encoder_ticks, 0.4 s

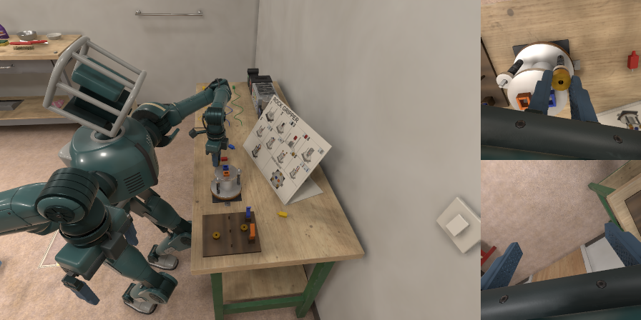R joints 6 131 22 100 -43 105 -157, 317 -361 332, 0 0 -100, 0 100 0, 110. L joints 107 56 -85 131 -70 98 -100, 314 193 138, -1 0 -100, -6 100 1, 23. Torso joints 247. Base. Camera 606 -522 820, -20 73 -66, 96 29 3
2112,3534,2300,3188,1555,3240,260,110,3263,2688,1084,3542,1255,3168,916,23,247,0,0,2048

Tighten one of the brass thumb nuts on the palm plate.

2111,3534,2301,3187,1555,3241,260,110,3219,2681,1134,3538,1248,3194,289,14,246,0,0,2048
